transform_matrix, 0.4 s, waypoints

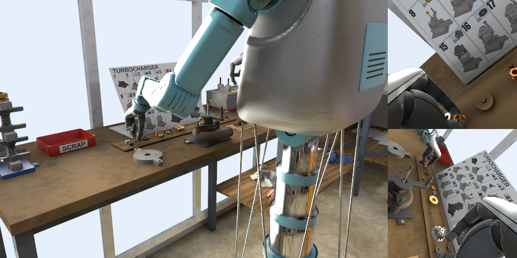R 404 -216 202, 0 0 -100, 71 70 0, 11, tips 15 29 124, 15 65 125, 6 44 75. L 536 221 33, 0 0 -100, -100 -10 0, 1, tips 15 -35 125, 16 -58 126, 6 -44 71. Base. Camera -413 838 406, 69 -66 -30, -69 -72 0
right matrix: -0.701 0.713 0.002 0.404 0.713 0.701 0.001 -0.216 -0.001 0.003 -1.000 0.202; gripper: 0.011; thumb: 0.015 0.029 0.124; index: 0.015 0.065 0.125; middle: 0.006 0.044 0.075
left matrix: 0.098 -0.995 0.000 0.536 -0.995 -0.098 0.000 0.221 0.000 0.000 -1.000 0.033; gripper: 0.001; thumb: 0.015 -0.035 0.125; index: 0.016 -0.058 0.126; middle: 0.006 -0.044 0.071
base: 0.000 0.000 0.000

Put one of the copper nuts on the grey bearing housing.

right matrix: -0.701 0.713 0.003 0.404 0.713 0.701 0.001 -0.216 -0.001 0.003 -1.000 0.202; middle: 0.006 0.044 0.074
left matrix: 0.052 -0.999 -0.006 0.492 -0.999 -0.052 0.005 0.170 -0.005 0.006 -1.000 0.066; gripper: 0.000; thumb: 0.016 -0.043 0.122; index: 0.017 -0.050 0.123; middle: 0.006 -0.044 0.066
